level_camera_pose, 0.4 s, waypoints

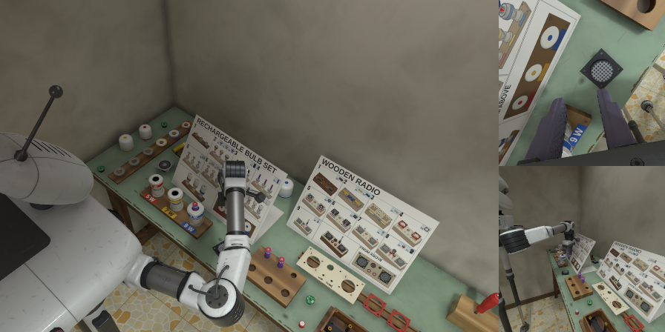R 13 1042 711, -1 100 0, 3 0 -100, 32. Base. Camera 1199, 5 74 67, 100 -7 0
R503761428499600500503500400032 B500500500

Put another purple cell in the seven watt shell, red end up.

R535763410499600500503500400032
